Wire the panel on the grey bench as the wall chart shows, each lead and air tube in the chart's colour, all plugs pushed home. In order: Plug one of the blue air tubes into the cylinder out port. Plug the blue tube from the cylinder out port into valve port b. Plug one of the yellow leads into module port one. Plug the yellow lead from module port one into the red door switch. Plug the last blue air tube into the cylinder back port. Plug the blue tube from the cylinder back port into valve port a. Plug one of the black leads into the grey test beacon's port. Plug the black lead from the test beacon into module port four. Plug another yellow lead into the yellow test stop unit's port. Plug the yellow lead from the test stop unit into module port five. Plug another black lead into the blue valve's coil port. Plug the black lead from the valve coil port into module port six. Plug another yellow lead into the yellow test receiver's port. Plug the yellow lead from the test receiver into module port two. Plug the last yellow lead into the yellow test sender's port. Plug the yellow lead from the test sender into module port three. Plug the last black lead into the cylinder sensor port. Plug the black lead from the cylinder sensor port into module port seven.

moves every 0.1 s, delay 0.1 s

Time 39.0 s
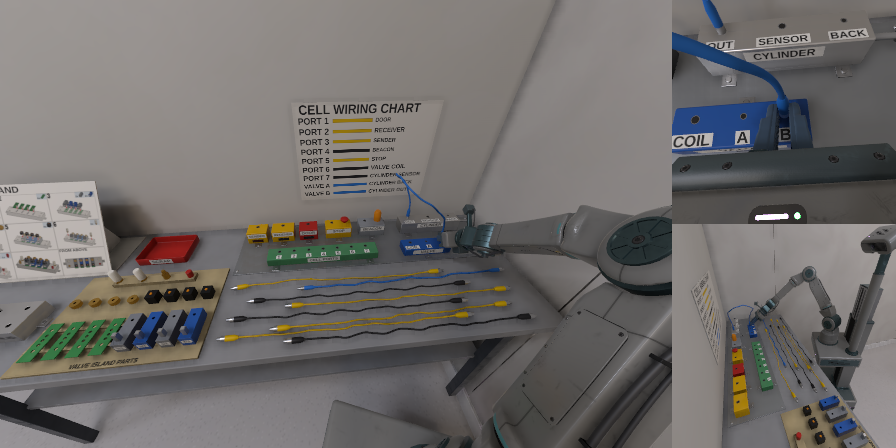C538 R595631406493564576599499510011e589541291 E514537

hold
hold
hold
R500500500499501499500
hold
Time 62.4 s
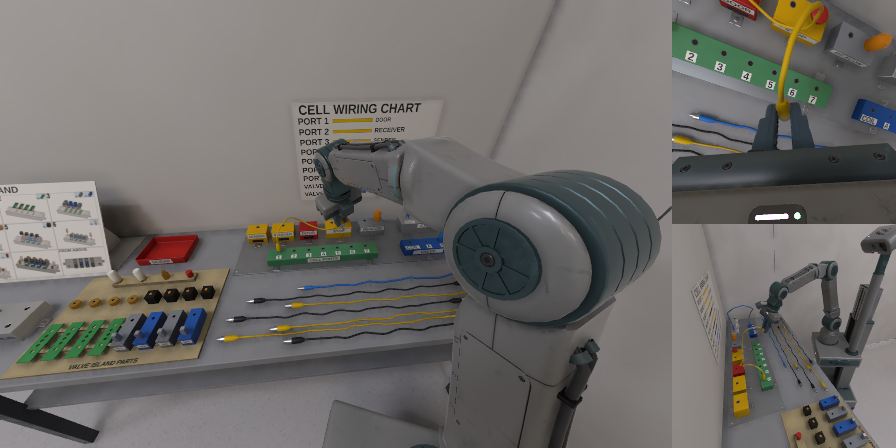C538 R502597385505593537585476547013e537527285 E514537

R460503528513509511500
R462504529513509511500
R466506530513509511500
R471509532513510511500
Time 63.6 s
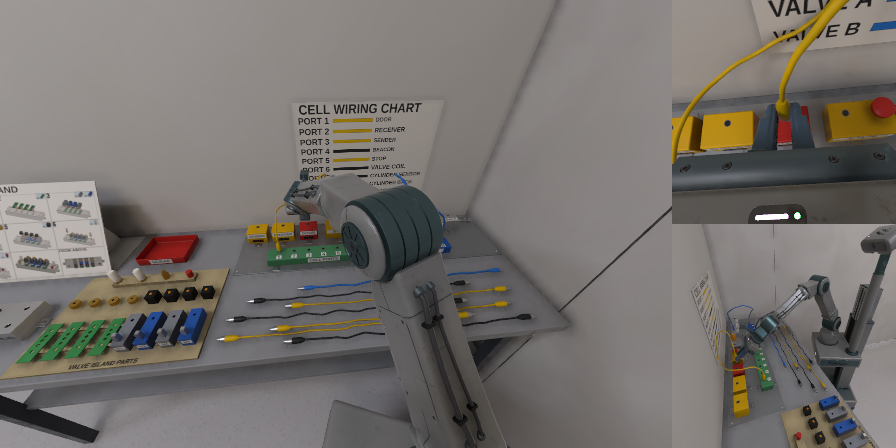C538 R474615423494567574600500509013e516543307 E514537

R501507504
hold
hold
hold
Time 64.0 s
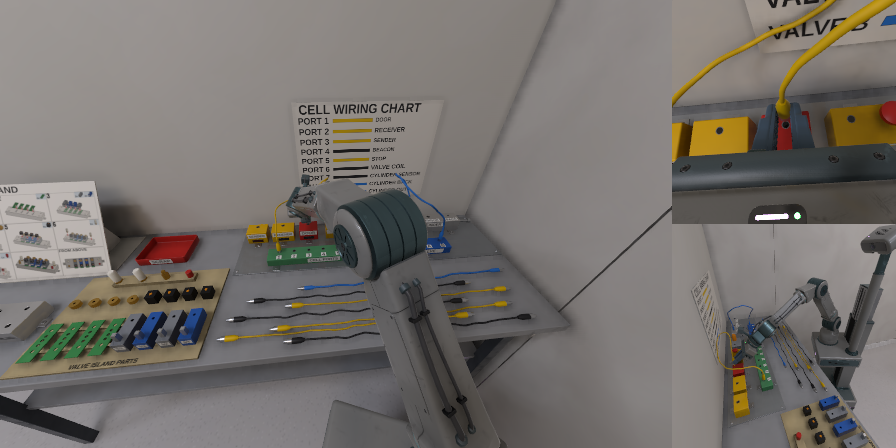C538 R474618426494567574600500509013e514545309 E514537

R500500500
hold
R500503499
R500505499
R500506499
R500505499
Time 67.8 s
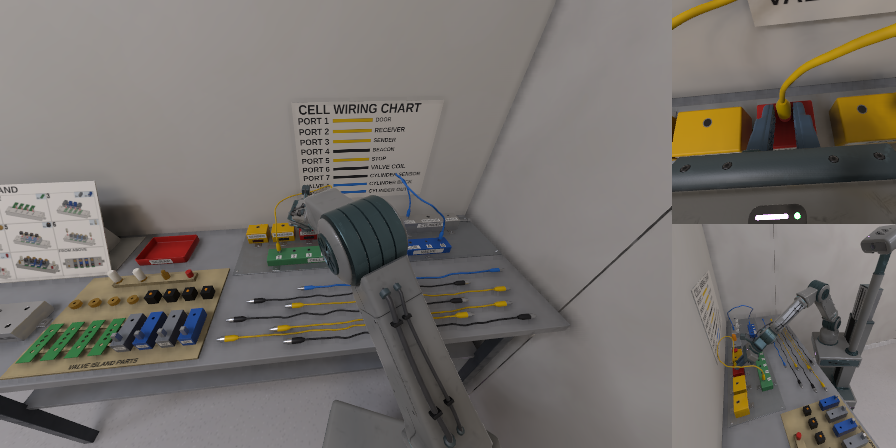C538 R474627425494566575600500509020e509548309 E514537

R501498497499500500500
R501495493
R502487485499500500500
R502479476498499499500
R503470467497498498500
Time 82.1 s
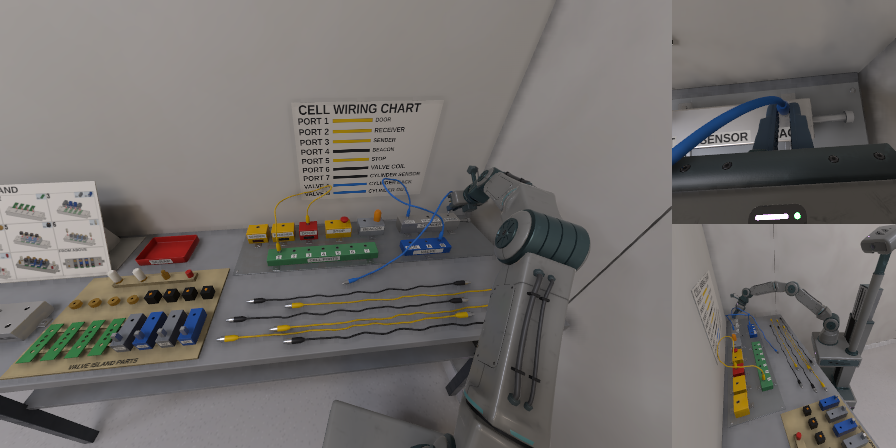C538 R614622439494579560600500509011e585562322 E514537

R501506500
R500506500
R500506500
R500507500
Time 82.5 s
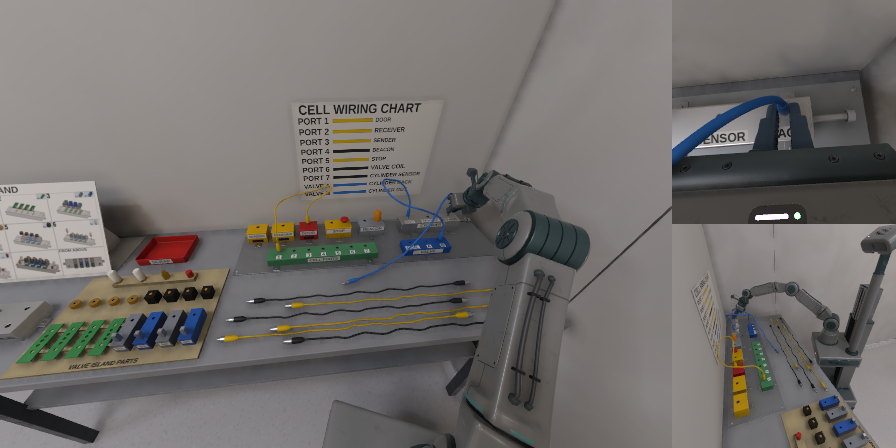C538 R614624439494579561600500509011e585563323 E514537

R500509501
R500510501
R500511501
R500513501
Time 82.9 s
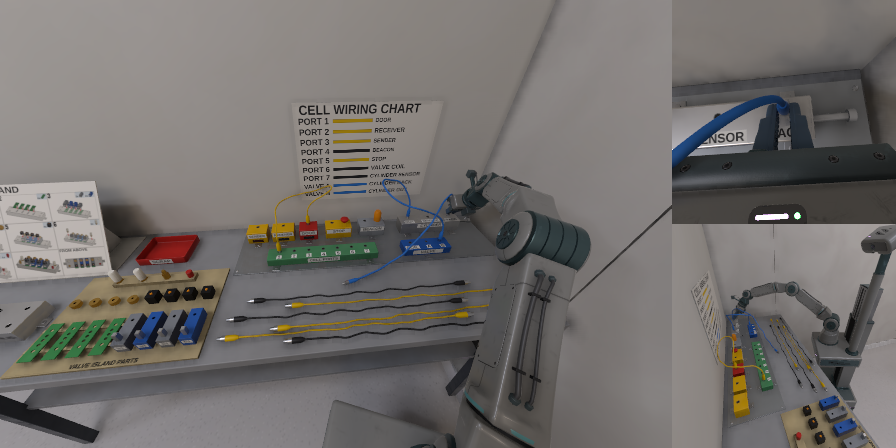C537 R614625439495579561600500509011e586563323 E514537

R500515501
R500516501
R500518501
R500517501
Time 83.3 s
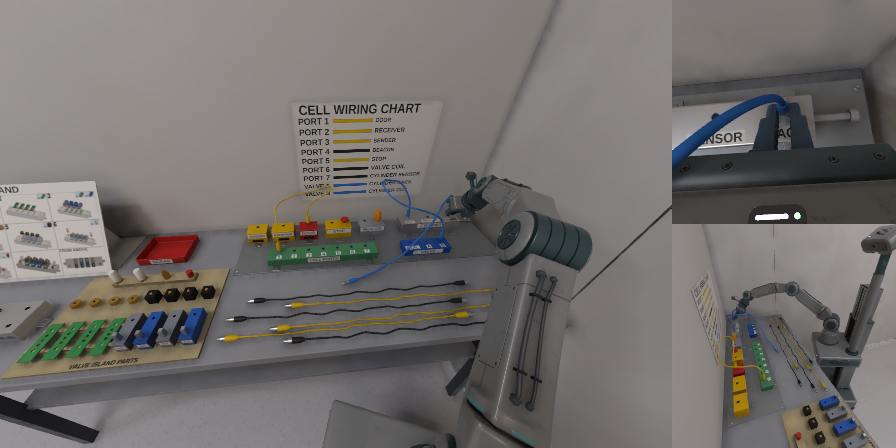C537 R615627439495578562600500509011e586563323 E514537

R500519501
R501502502499500500500
R500502501498500500500
hold
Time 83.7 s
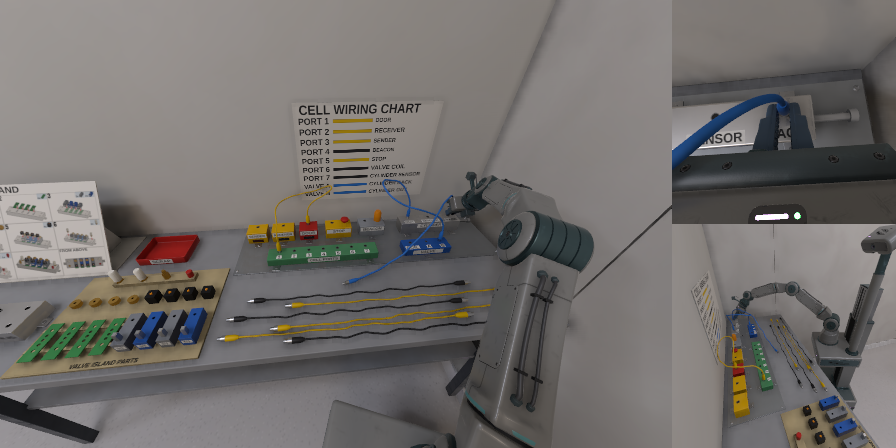C538 R614627439495578562600500509011e586563322 E514537

hold
hold
hold
R500501500498500501500
R500500500
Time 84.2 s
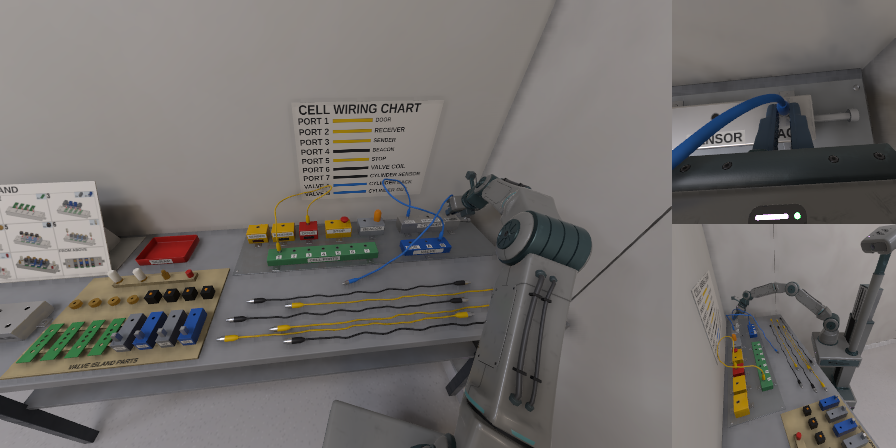C538 R614627439495579561600500509011e586563322 E514537

hold
R500499500
hold
hold
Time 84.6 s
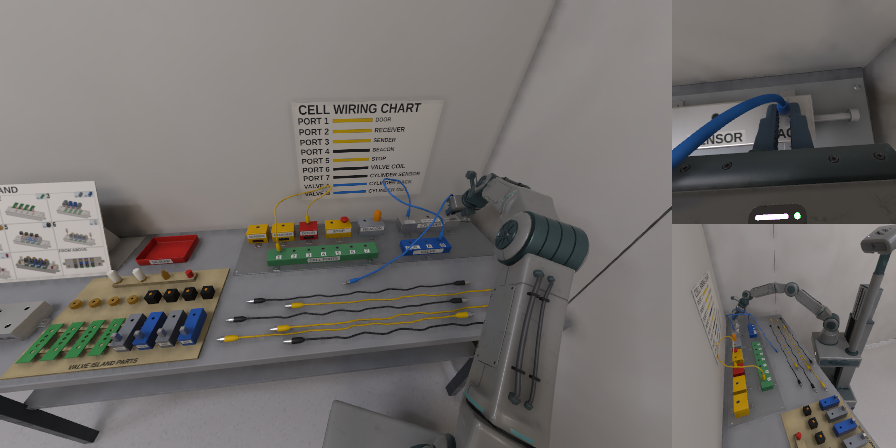C538 R614627439494580560600501509011e586564323 E514537

hold
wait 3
R500499500500500500510
R500499500500500500509
hold
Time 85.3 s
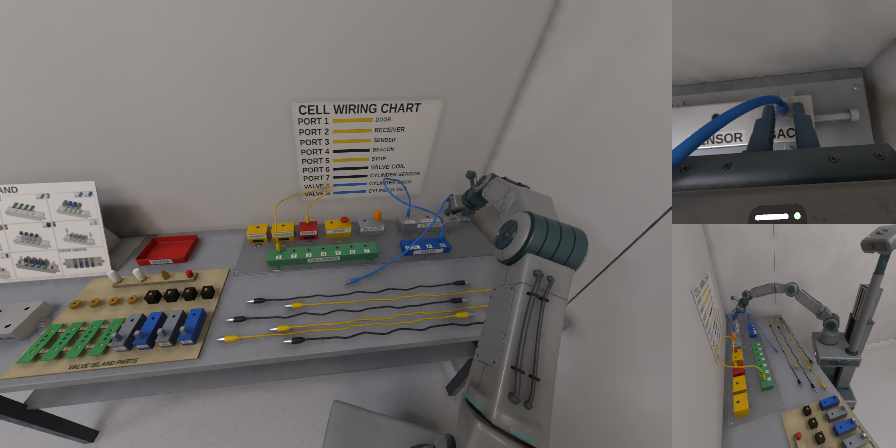C538 R614626439494580560600500509021e585564323 E514537

hold
R500497498
R500493494
R501485488
R502476481
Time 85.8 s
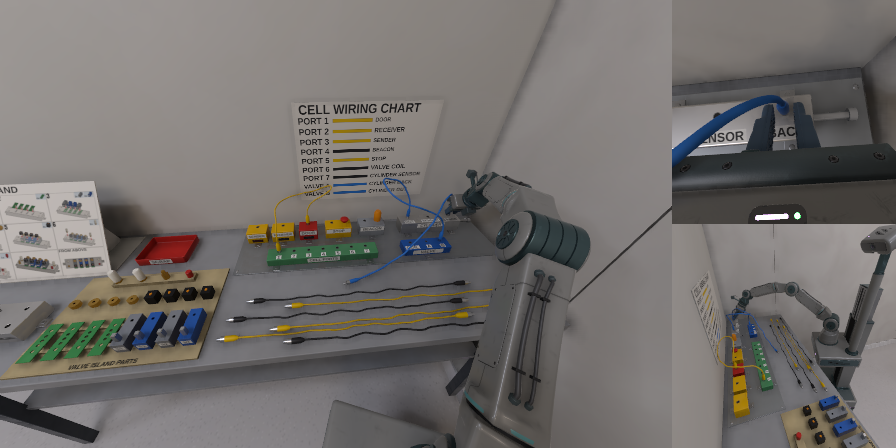C538 R614625438494580560600500509020e585563322 E514537

R502466475
R503460470
R503457468
R503455468499501500500
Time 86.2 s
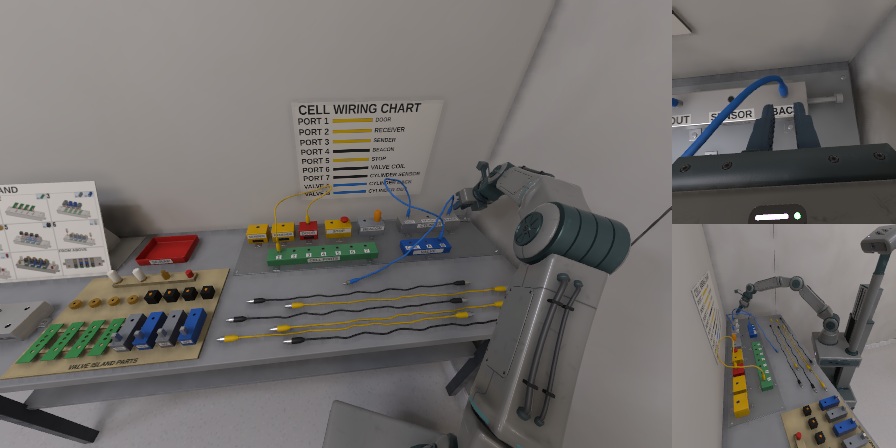C538 R615613428494580560600500509020e584552313 E514537

R502454469497502501500
R503453472494504503500
R503452476491507505500
R501450480488509506500
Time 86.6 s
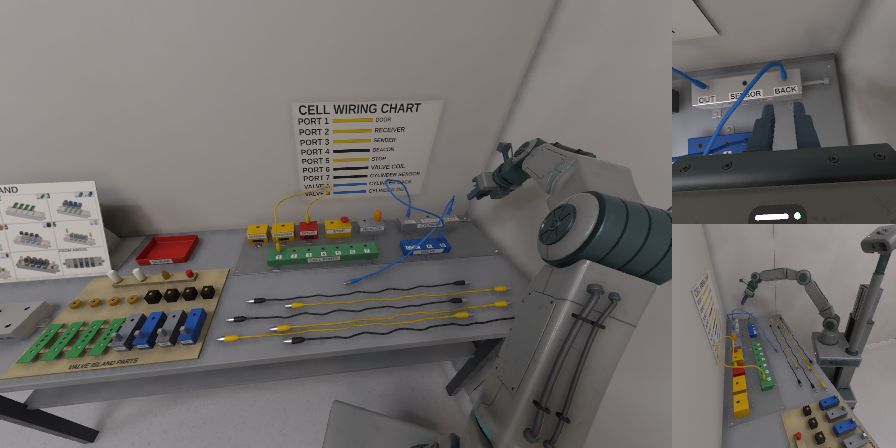C538 R617594416495582558600502506020e580543303 E514537

R498452480487510507500
R494459478487511508500
R486470475487511508500
R476480471487511508500
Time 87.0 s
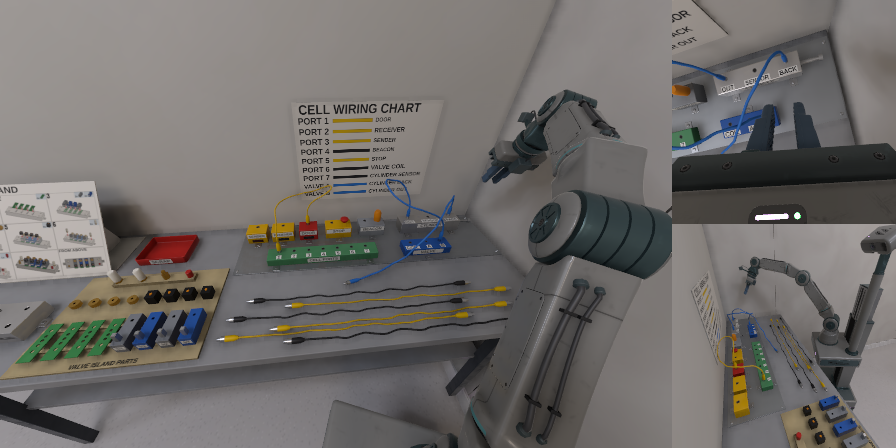C538 R616574407494590544599511491020e579544306 E514537

R467492469486511508500
R462503468486511508500
R459513472486511508500
R457520477487511508500
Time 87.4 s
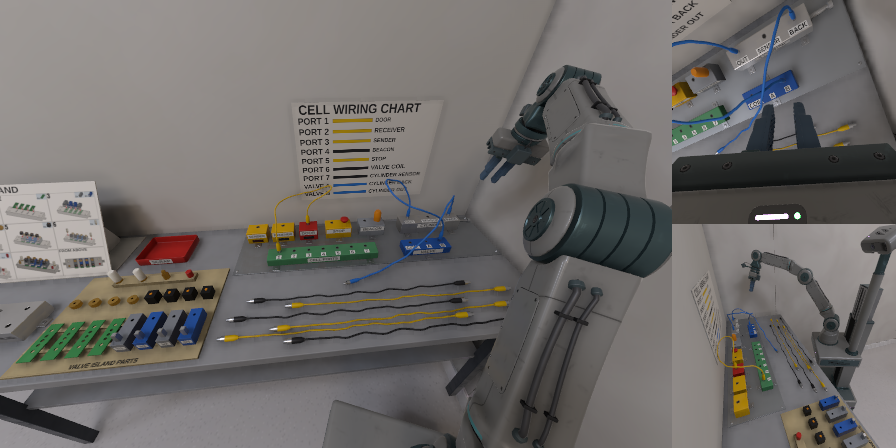C538 R604570395489595528594519473020e573540303 E514537

R457526483487510508500
R457531487487510508500
R458534488486511508500
R458534489486511508500
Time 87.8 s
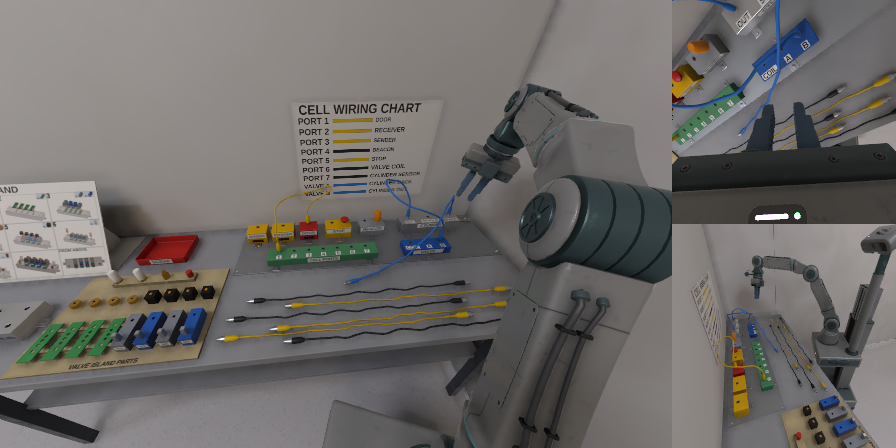C538 R586580387482597513586522455020e565535298 E514537

R458534489487511508500
R458534489487511508500
R457533489487511509500
R457533490487510509500
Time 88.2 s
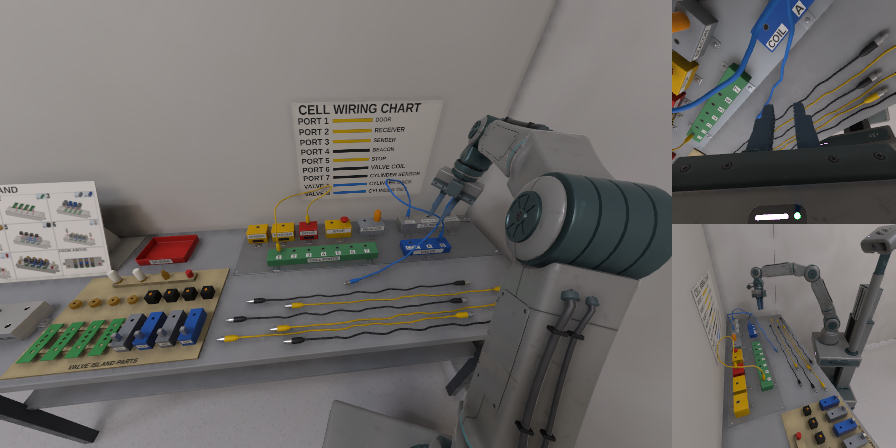C538 R569594382472596498575521438020e561534299 E514537

R457533489487510508500
R456532488487511508500
R455530488487511508500
R455529489487511507500
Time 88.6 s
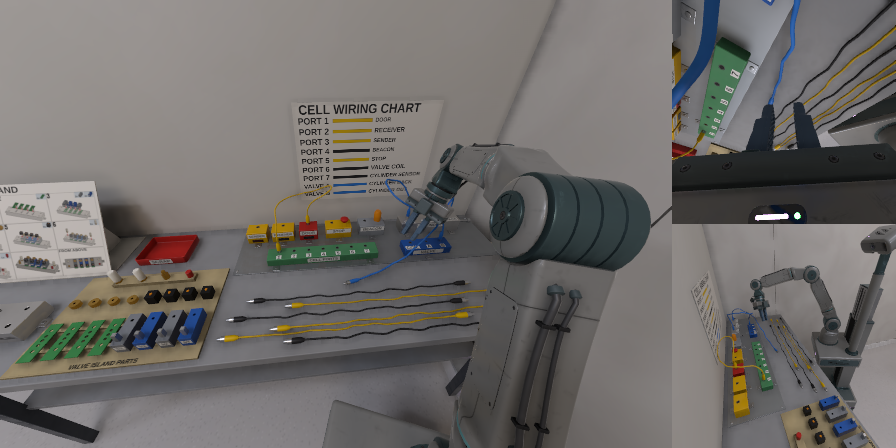C538 R551608377459590486562516424020e559535301 E514537

R456529489487510507500
R457529489488511508500
R462529490489510508500
R469528492491508507500
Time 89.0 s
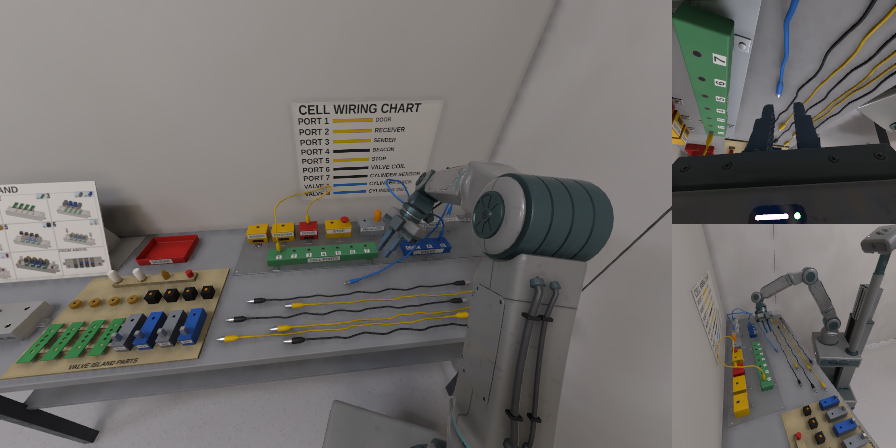C538 R532620373447582477548507413020e556537306 E514537

R479524495493506505500
R489518497496504503500
R496511499498502501500
R499505500
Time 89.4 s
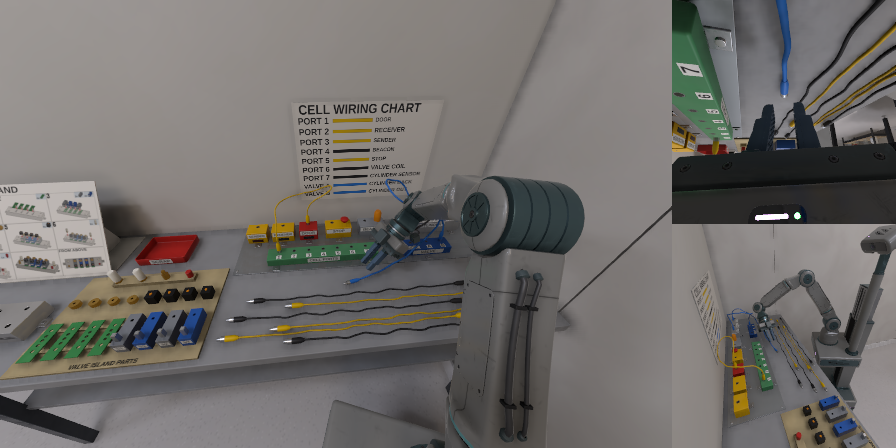C538 R523630370439575474540500408020e556540310 E514537

hold
hold
R493504496500501501500
R484509493500503501500
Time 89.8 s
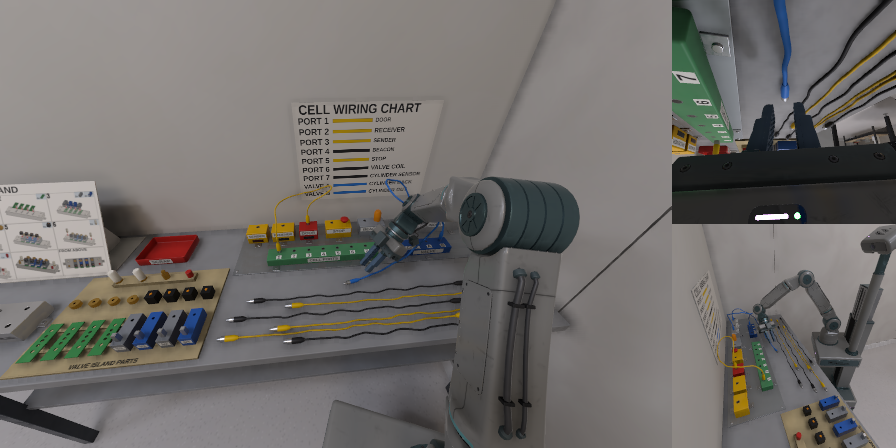C538 R522631370439575474539500408020e556541311 E514537

R477514489500504500500
R475517489500505500500
R482518492
R492517496500502500500
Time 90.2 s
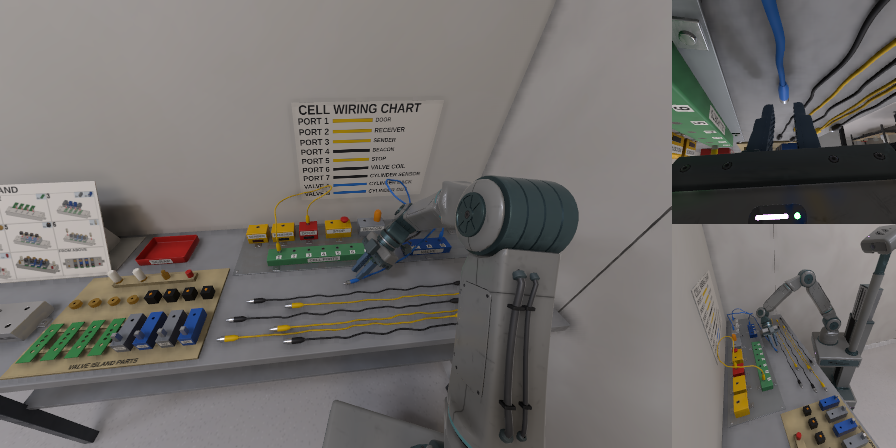C538 R514636367437574477535500406020e554540310 E514537

R499512499
R500507500
hold
R500501500
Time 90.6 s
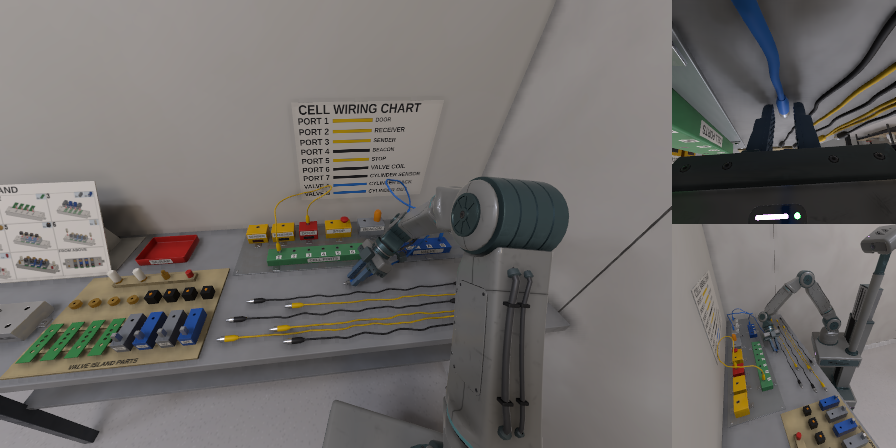C538 R512642366437574478533500406020e554541312 E514537

hold
hold
R500500500500500500480
hold
hold
